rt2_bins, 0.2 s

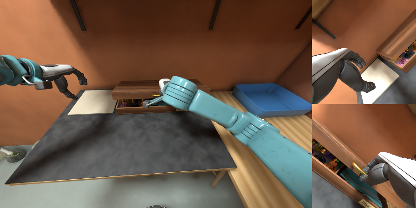R 555 -55 122, 35 1 -94, 94 1 35, 0, tips 12 46 122, 17 53 124, 7 45 63. L 540 283 189, 26 -3 -97, -96 13 -26, 59, tips 15 -10 124, 21 -84 126, 4 -84 126. Base. Head -3 43. Camera 185 -4 426, 73 -4 -68, -5 -100 0

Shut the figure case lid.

0 124 128 116 128 128 128 255 128 128 128 128 128 128 128 128 128 128 128 128 128 128 128 96 128 128 128 128 128 128 128 128 128 128 128 128 128 128
